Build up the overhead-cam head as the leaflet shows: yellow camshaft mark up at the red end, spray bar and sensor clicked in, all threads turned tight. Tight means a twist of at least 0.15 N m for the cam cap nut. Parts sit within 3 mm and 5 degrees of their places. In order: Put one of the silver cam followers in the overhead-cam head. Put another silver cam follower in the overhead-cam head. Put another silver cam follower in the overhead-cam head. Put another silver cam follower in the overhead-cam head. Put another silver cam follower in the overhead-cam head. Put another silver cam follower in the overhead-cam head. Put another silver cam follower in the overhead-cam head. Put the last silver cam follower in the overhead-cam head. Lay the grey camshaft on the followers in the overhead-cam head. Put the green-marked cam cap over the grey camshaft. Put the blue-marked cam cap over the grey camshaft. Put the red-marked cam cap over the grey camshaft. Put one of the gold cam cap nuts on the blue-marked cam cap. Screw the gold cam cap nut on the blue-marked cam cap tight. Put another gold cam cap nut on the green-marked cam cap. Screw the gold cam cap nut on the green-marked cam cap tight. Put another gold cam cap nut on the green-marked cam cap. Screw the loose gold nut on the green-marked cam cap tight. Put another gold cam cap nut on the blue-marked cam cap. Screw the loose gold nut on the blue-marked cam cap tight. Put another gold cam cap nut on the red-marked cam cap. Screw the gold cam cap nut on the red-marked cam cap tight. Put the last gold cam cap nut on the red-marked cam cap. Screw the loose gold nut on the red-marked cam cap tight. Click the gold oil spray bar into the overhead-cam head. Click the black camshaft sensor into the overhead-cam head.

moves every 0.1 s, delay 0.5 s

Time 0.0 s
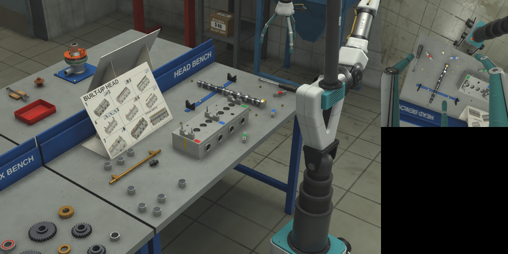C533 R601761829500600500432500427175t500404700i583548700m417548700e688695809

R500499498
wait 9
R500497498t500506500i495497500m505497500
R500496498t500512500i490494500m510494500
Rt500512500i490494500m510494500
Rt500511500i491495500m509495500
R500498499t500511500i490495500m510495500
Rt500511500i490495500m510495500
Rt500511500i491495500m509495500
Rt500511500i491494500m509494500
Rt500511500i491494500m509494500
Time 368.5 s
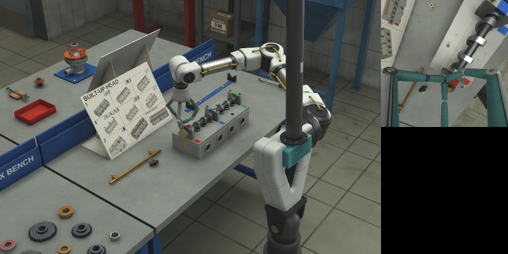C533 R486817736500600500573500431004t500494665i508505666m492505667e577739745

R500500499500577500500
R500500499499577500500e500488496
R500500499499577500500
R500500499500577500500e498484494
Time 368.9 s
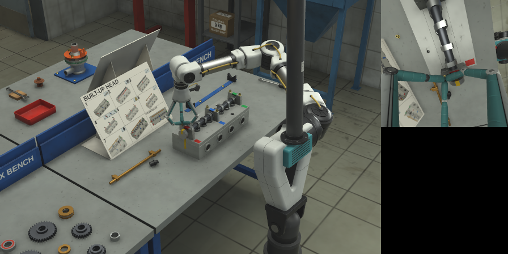C533 R486817736500600500497500400004t500494665i508505666m492505667e577736745

R500500499500577500500
R500500499500578500500t500504499i488495493m513493491e498488495
R500500499500578500500e499486494
R500500499500578500500
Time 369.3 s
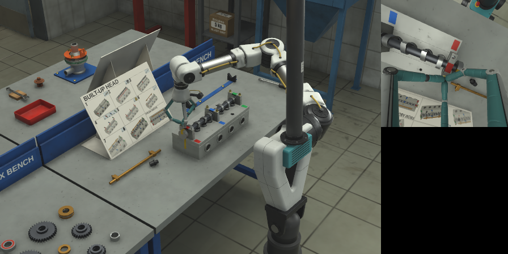C533 R486817736500600500422500437004t500494665i508505666m492505667e577733744

R500500499500577500500e497486493
R501500499500577500500
R501500499500577500500e496485492
R501500499500577500500
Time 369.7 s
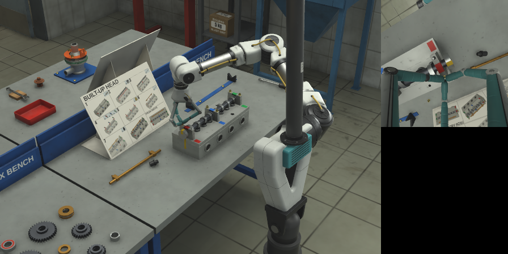C533 R486817736500600500402500518004t500494665i508505666m492505667e577728742

R501500499501577500500e496483490
R501500499501577500500
R501500499501577500500t500503500i487496492m513494491e493483488
R501500499500574500500
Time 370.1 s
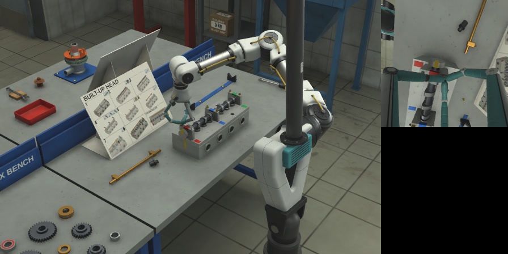C533 R486817736500600500450500586004t500494665i508505667m492505667e575723740

R501500499500558500500e494487490
R501501499500538500500t500503500i491497494m510496493
Rt500501500i497499498m504498498
R500501499500502500500t500500499i501500500m499500500
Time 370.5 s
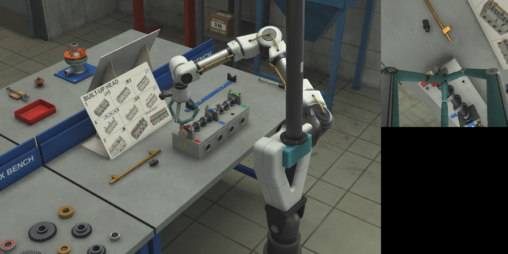C533 R486817736500600500522500597004t500494665i508505667m492505667e574718736

R500501498500476500500t500499499m499501500
R500501498500452500500t500498500i502501500m498501500e504513509
R501500498500434500500t500497501i503502501m497502501
R501500498500425500500t500495501i504502500m497502500
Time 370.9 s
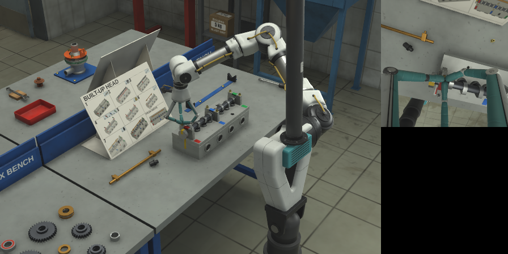C533 R486817736501600500581500559004t500493666i507505666m492505667e572713733

R501500498500422500500i502501500e507522514
R500499499500421500500t500497500m499501500
R500498499500422500500t500499500e505518510
R500498498500422500500t500499501i501500500
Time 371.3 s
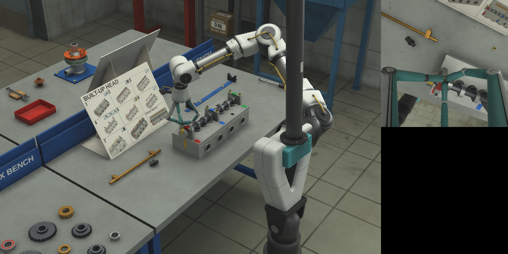C533 R486817736500600500563500578007t500492665i509505666m490506667e573714734

R500499499500423500500t500499502i501500501e504518509
R500499498500422500500
R500499499500422500500e503515507
R500499498500422500500
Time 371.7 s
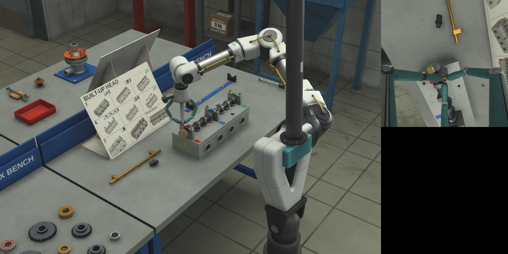C533 R486817736500600500493500600014t500487666i511507667m488507667e575720738

R500499499500423500500e502515506
R500499498500423500500
R500499499500422500500e501514505
R500499499500422500500
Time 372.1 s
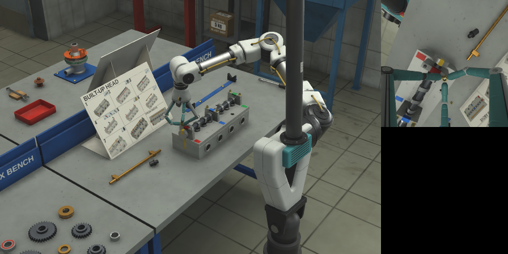C533 R486817736500600500419500559016t500486667i512507667m488507667e576725741

R500498498500422500500e501513504
R500499498500422500500
R500499499500422500500e500510503
R500499499500423500500
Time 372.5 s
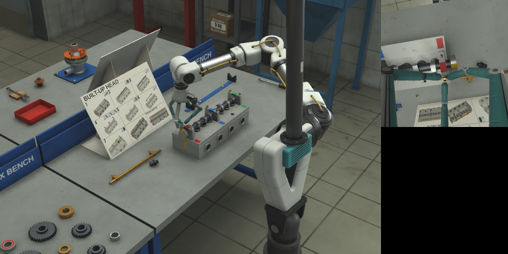C533 R486817736500600500406500466016t500486668i512507667m488507667e577730743

R500499498500423500500
R500499498500422500500e501511503
R500499499501422500500
R500499499500426501500t500503500i498499500m502498500e500508502
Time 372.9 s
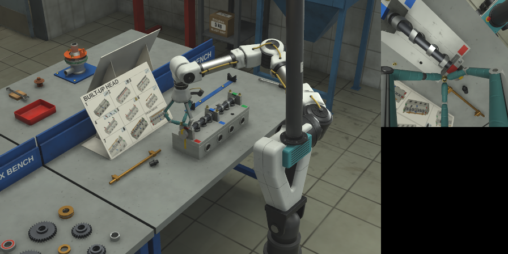C533 R486817736500600499465499406016t500486668i512507667m488507667e577734744

R500498498500445500500t500505500i496498500m504497500
R500498499500468500500t500505500i496498500
Rt500505500i496498500m504498500
Rt500500499i496498500m500501500
